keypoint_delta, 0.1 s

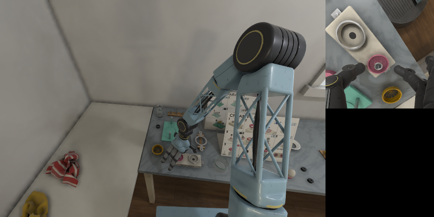R 104 847 483, -8 99 -7, -74 -11 -66, 67, tips 0 -46 174, 30 109 169, 0 44 176, -30 109 169. Base. Camera 1737, 0 68 73, 100 0 0

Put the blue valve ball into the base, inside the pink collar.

R501493500504500503497499497t500499502i500514490m500503503r500514490 B500500500
